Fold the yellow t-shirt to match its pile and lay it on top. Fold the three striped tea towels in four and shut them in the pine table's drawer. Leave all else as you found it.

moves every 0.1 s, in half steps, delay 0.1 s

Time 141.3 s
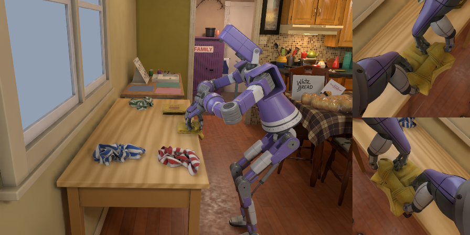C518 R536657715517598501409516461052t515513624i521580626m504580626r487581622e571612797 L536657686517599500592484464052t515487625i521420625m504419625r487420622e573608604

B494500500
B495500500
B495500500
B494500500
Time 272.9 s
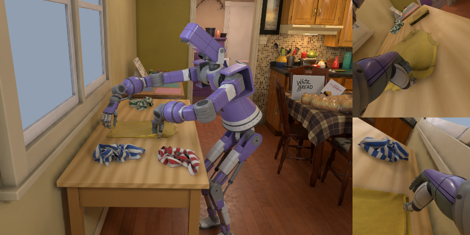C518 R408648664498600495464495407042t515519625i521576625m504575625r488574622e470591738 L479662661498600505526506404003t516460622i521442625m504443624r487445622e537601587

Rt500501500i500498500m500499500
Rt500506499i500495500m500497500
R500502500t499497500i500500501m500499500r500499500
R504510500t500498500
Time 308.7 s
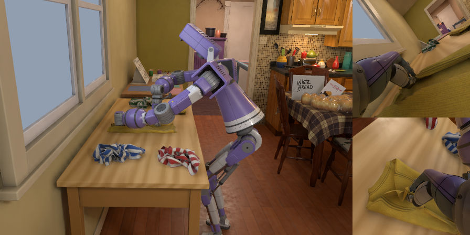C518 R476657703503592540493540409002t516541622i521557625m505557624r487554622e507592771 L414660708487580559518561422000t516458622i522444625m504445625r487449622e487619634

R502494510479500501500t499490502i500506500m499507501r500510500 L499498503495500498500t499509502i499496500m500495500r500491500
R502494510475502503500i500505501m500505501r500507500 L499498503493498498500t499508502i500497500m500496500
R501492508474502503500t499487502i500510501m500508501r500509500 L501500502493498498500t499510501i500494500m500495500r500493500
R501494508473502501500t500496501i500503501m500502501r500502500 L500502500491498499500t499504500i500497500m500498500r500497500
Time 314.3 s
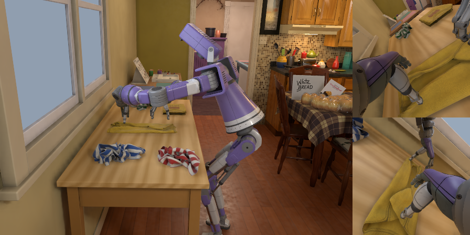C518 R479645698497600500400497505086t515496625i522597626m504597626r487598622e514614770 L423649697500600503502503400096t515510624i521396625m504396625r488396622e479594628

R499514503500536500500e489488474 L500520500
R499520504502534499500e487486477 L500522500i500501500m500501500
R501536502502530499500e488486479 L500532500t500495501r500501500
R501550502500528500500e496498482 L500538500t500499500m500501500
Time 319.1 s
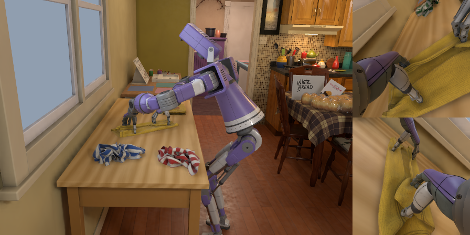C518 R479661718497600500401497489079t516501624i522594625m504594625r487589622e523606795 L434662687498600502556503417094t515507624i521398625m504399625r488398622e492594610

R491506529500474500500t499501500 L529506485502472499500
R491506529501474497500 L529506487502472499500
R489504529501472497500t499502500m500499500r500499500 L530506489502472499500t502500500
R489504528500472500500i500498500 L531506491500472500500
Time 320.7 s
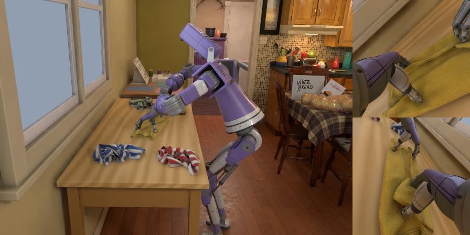C518 R470661736497600498439496421073t516503624i521592626m505591625r487586622e528584809 L460662682497600501599503483094t515507624i521398625m504399625r488398622e499600604

R483506511499474498500 L534506505500474500500
R486506507500480500500 L527506505500478500500
R491506505502488499500 L518506504500486500500t502501500
R495506504502494499500
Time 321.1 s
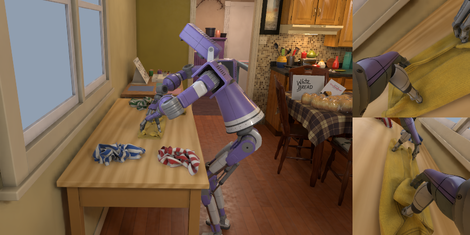C518 R467661738498600497452496413073t515503624i522591625m505591625r487586622e528587808 L466662683497600501600503498094t514508624i521398625m504399625r488398622e498604607

L504506501
hold
Lm499500500
hold
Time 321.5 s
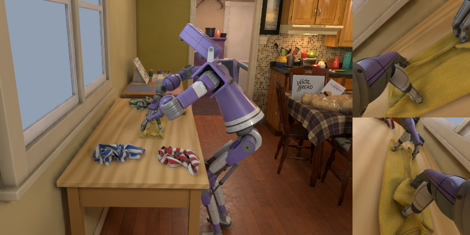C518 R466661738498600497454496411073t515504624i522591625m505591625r487586622e528588808 L467662683498600501600502500094t515507624i521398625m504399625r488398622e498605608

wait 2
B495498500
B484494500
Li500501500 B468489500
Rm500499500 L508504499499498503500 B454485501
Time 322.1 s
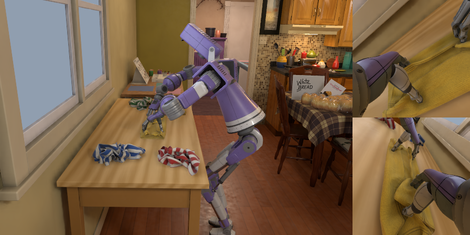C518 R469662738498600497454496411073t514504624i521592625m504591625r487586622e530587808 L470662683498600501600502500094t515507625i521398625m504398625r488398622e500605608

Lt501501499 B447482501
Rr500499500 B448482501
Ri500498500 Lm500501500 B453484500
B465488500
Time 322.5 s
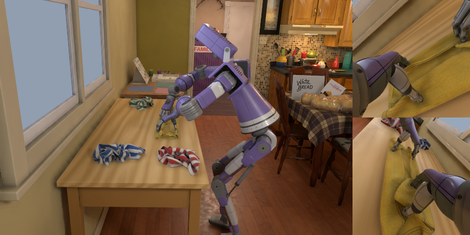C518 R492661738498600497454496411072t514504624i521591625m504591625r487585622e551588807 L493662683497600500600503501093t517507624i521399625m504399625r488398622e521605607

Lt499502500 B481494500
Rt501501500
hold
Lt499500500
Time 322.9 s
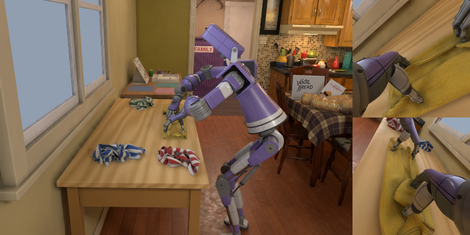C518 R500662737498600497454496411072t515504624i521590625m504590625r488585622e561588807 L501662682497600500600503501096t516511623i521399625m504400625r488398622e532605607

Ri500498500m500499500r500499500 Lt499497501m500499500
Lt499496501
Lt499495501m501498500
Rt500502500 Lt498495501
Lt498494501
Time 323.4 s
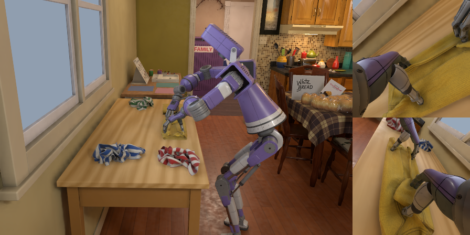C518 R500661737498600497454496411071t515504624i521590625m504590625r488584622e561588807 L501662682497600500600503502096t516510623i521399625m504399625r488398622e531605607

Rr500499500
Rm500499500 Lt499495501
R500500500500500500500 L500500500500500500500
R500498500 L498496501t499494502m500501501r500501500
R498484501t500498500i500501500m500502500r500504500 L498484501500504500500
R498470501500498500500m500501500r500506500 L496468501499508503500i500503500m500504500r500502500
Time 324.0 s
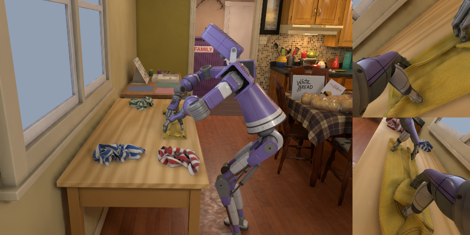C518 R500661737498600497454496411069t515505624i521589625m504589625r488584622e561587807 L501661683498600500600502501092t514506625i521399625m504399626r488398622e531605607

R499454503500494500500t500493500i500506500m500506500r500512500 L496450506499516503500t501497501i500503501m500501500r500506500
R502450506499492498500t500498500i500502500m500502500r500506500 L494444513501524502500t501493501i500505501m500502500
R506458511499492498500t500498500i500502500m500502500r500504500 L490450520501530502500t501503499i500503500m500502500r500501500
R512472517499492498500t500502500i500499500r500497500 L487460528501534502500t500499498m500504499r500503500
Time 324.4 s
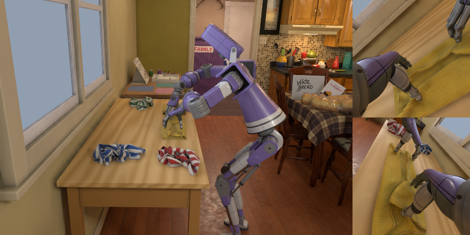C518 R500652738498600496458496409078t515501624i521593625m504593625r488594622e563584809 L500651684496600501599504488082t515499626i521403626m504401626r488404622e531600605

R514480522500492500500t500507500i500496500m500498500r500494500 L482466538501536502500t500503498i500502499m500504499r500504500
R518482527498490501500t500504500m500497500r500497500e525490521 L480470545500538500500t500497499i500503500m500505500r500504500
R521484529498490501500t500504500i500498500m500498500r500498500 L480476552500536500500t500496500i500504500m500506501r500504500
R524486530500490500500t500508500i500495500m500496500r500498500 L480480556503536501500t500495500i500505500m500505500r500504500
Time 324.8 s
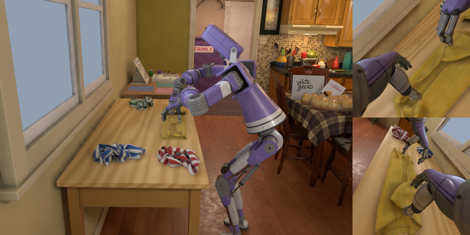C518 R503647743498600495464495407070t515505624i521590625m504591625r488589622e567582813 L496645692496600501593504463079t515500624i521407626m504406625r488407622e528598607

R525492529500492500500t500502500i500497500m500496500 L479486561503536501500t500495500m500505500
R522494526500492500500t500505500i500496500m500498500r500496500 L481490560501536502500t500496500i500504500m500505500r500504500e471500532
R520498525499492498500t500499500i500497500m500498500r500498500 L484494561500536500500t500496500i500505500m500505500r500504500
R516498520499490498500t500503500i500495500m500495500r500495500 L486498560500536500500t500496500i500505500m499505500r500504500
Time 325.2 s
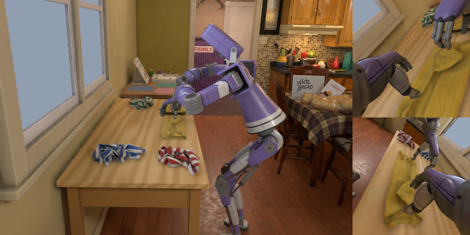C518 R508646749498600495469495405062t515510624i521586625m504588625r488586622e572583817 L492642705496600503580505441067t515495624i521412625m505413625r488412622e522598614

R516500520500492500500 L485500565500536500500t500496500i500505500m499505500r500504500
R515502518500492500500t500504500i500495500m500495500r500495500 L487502569500536500500t500496500i500505500m500505500r500504500
R515504518500492500500t500503500m500495500r500496500 L487502575502536499500t500496500i500505500m500505500r500505500
R514504516500492500500t500503500i500498500m500499500r500495500 L487504577503536501500t500496500i500505500m500505500r500505500
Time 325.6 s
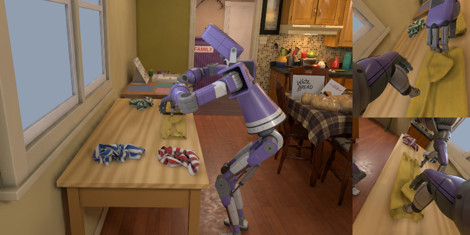C518 R511645752498600495475495403055t515512624i521581625m504583625r488582622e575583818 L490642716497600503565504424058t515491624i521418625m504418625r488416622e517600621

R514504514500492500500t500509500i500495500m500498500 L488506579503536501500t500496500i500504500m500504500r500505500
R511504513500492500500t500504500m500495500r500495500 L491508580500534500500t500496500i500505500m500505500r500505500e472500570
R511508513500492500500t500504500i500496500 L491512580500532500500t500496500m500503500r500505500e475500573
R510508511500494500500t500501500i500497500m500495500r500497500 L491512576501530502500t500496500i500504500m500503500r500504500e480502569
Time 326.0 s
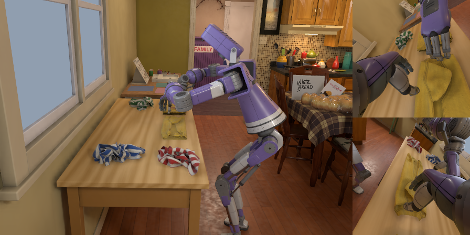C518 R514646755499600495480495402044t515519624i521576625m504579625r488577622e577585819 L488643733498600504543505410047t515486624i521423625m504424625r488422622e511601635

R509508507499496498500i500499500m499500500r500498500 L495512562501524502500t500496500i500502500
R506506504499496498500t500507499i500496500m500499500 L497508544501516502500t500499500
Rt500501500i500499500m500498500 L497504522502508499500t500494499i500504499m500502499
Rt500505500i500497500 Lt500498500i500501500m500501500
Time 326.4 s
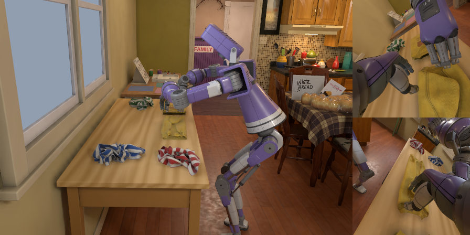C518 R516648757500600495484495401037t515523624i521572625m504576625r488574622e578586820 L486646747499600505526505404040t515482624i521427625m504427625r488426622e508602648

Rt500497500i500501500 L499500498500500500500t500495500i500503500m500501500
Rt500498500 Lt500500501i500498500m500499500
Lm500499500
Rm500499500 L501500502t500501500i500498500r499501500
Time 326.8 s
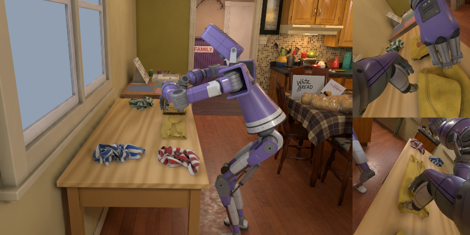C518 R516648757500600495484495401036t515522624i521572625m504573625r488574622e578586820 L486646747499600505526505403034t515478624i521429625m504428625r488426622e508602648

R499500504 L500502511
R498502507m499500500r500499500 L501504521500502500500t500499499i500499500r500502500
R496506512501500502500t500505500i500497500m500499500 L503508533500504500500t500499500i500501500m500502500
R496510512t500502500m500498500r500498500 L504512541500504500500t500498500i500503500m500503500r500502500
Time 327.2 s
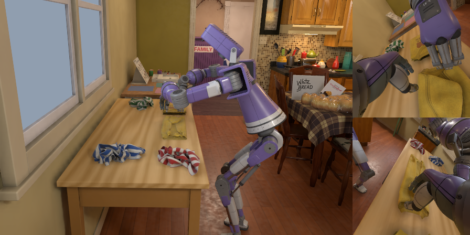C518 R515648758499600495484495401037t515521624i521573625m504573625r488573622e578586820 L486646749499600505525505403036t515478624i521427625m504427625r487427622e508602652

R496516512t500503500i500498500 L504520541500504500500t500497500i500501500m500501500
R498522511t500509498i500495499m500496499e499506498 L505528537501504502500t500490498i500504499m500502499
R496528508t500499500i500501500m500499500e497506497 L504536528t500498500i500501500m500501500
R496530506i500501500 L501538521t500502500
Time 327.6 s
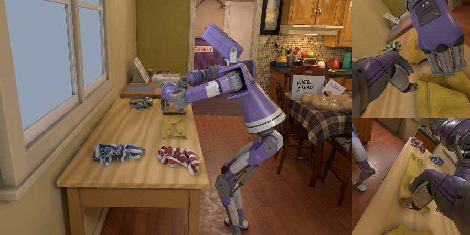C518 R514652761499600495484495401026t515528623i521568625m504570625r488571622e578587820 L487651757499600505522505403028t515473624i521430625m504429625r487429622e508605659

R497528503 L500534513m500500501
R499520503 L500526506
R500510500 L501514502
hold
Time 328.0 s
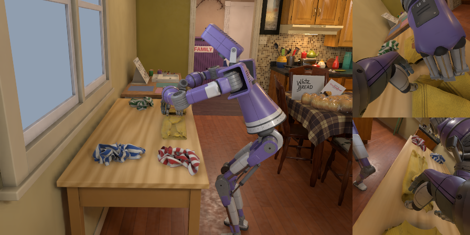C518 R514657761499600495484495401032t515523624i521570625m504570625r488571622e578589819 L487657760498600505522505403032t515476624i521430625m504430625r487429622e509607661

hold
hold
R500506500 L502506499
R499516498 L502516499
R499524498 L500524500
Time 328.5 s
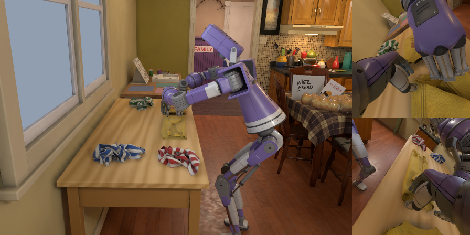C518 R514657761499600495484495401032t515523624i521570625m504570625r488571622e578590819 L487657760498600505522506403032t515477624i521430625m504430625r487429622e510608661

R499526498 L500524500
R500522500 L500520500
R500514500 L500514500
R500508500 L500512500
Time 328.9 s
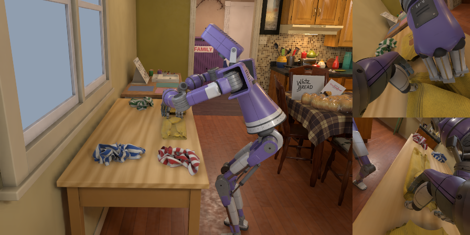C518 R514662761499600495484495401032t515523624i521570625m504570625r488571622e577592818 L488662760498600505522506403032t515477624i521430625m504430625r487429622e510610662

R500508500r500499500 L500510500t500501501m500501500r500502500
Rt500501500r500495500 Lt500499500r500504500
R500508500t500506499i500498500m500499500r500494500 L499508498t501495499i500503499m500502499r500506500
Rt501512498i500495499m500497499 Lt500498500i500502500m500501500r500501500
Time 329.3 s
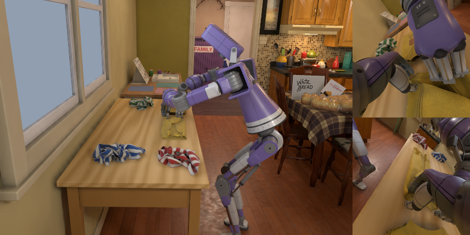C518 R514662761498600495484495401031t515523624i521570625m504569625r488567622e577593818 L488662760498600505522505403031t515476624i521430625m504431625r487432622e510610662

R500506500t501517496i499492498m500496499 L499506498t501496500m500502500r500503500
Rt501514496i499492498m500496499r500499500 L500506500t501490498i500504499m500503499
R501506502t500508498m500497500r500498500 Lt502484496i500508498m500505498r500503500
Rt500504499i500495500m500497500r500497500 Lt500502500i500499500m500500501r500500499
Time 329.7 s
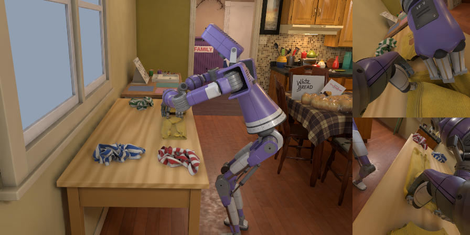C518 R514663760499600495484494401009t516540620i520563623m504565624r488565622e577593818 L488662759498600505522505403018t516468622i521436624m504434624r487435622e510610661

R500506500t500503500i500495500m500497500 L500504500t500501501i500500501m500501501r500502500
Rt500502500r500497500 Lt500497500i500502500m500502500r500502500
Rt500499501i500498500r500497500 L499506498t501490498i500508498m500505498r500503500
Rt500496502i500500501m500500501r500497500 Lm500505499r500503500
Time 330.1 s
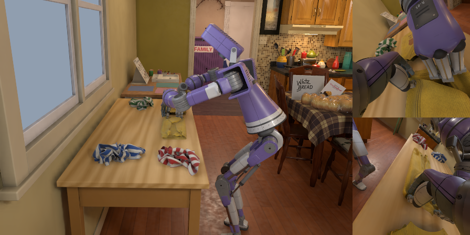C518 R514662760498600494484494401005t516542620i520561624m504562623r488562622e577593818 L488662760498600505522505403014t516465622i521437624m504435625r487437622e511610661

Rt500494502 L500506500t500497500i500503500m500503500r500503500
Rt500494502i500501501r500498500 L500506500t500502501i500499501r500503500
Rm500500501 L500506500t500504502
R501506502t500497502 Lt500505502i500499501r500502500
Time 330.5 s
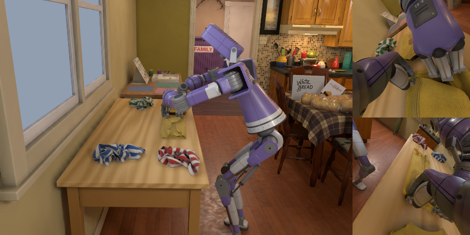C518 R514662760498600494484494401012t516535623i520561624m504562625r488558622e577593818 L488662760498600506522506403007t516461622i521439624m504439625r487441622e511610661

Rt500498501i501502501 L500508500t500505502i500499501
Rt500498501 Lt500506502
Rt500498500m500502500r500503500 L499508496t500507502i500498500m500499500r500497500
R500508500t499497501i500503501m500503501r500506500 Lt500508502i500497500m500497500r500494500
Rt499499501i500501501m500501501r500504500 Lt499507502i500499500m500499500r500496500
R502506499i500502501 Lt499507503m500500501r500498500
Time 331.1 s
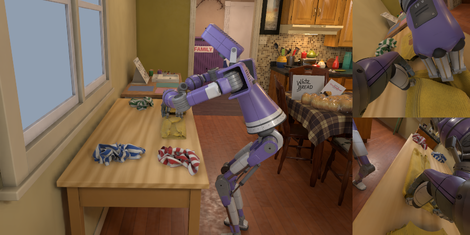C518 R514662760498600494484494401015t515531624i521561625m504562625r488562622e577593818 L488662760498600506522506403011t516463622i521437625m504437625r487438622e511610661

L501510496t500502501i500502500m500501500r500504500
Rt500499500 Lt500495499i500505499m500502499
Rt500501499m500500501r500499500 Lt501491497i500507498m500504498r500504500
Rt500502499i500500501m500499500r500498500 L499508496t501490497i500507498m500504499
